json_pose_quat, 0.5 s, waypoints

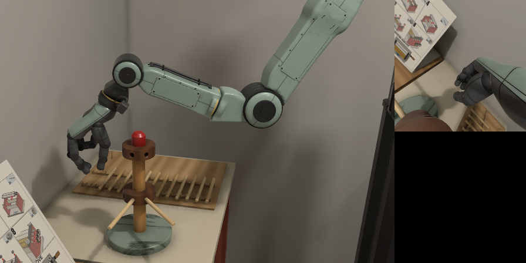R 679 187 188, -12 -6 -99, 97 21 -13, 15, tips 19 39 149, 31 73 150, 8 73 150, -13 48 80. Camera 246 1213 712, 15 -92 -36, -98 -17 3
{"arm": {"position": [0.679, 0.187, 0.188], "rotation": [0.030, -0.625, -0.778, 0.060], "gripper": 0.015, "thumb": [0.019, 0.039, 0.149], "index": [0.031, 0.073, 0.150], "middle": [0.008, 0.073, 0.150], "ring": [-0.013, 0.048, 0.080]}}

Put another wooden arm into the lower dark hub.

{"arm": {"position": [0.726, 0.012, 0.128], "rotation": [0.025, -0.697, -0.716, 0.028], "gripper": 0.014}}
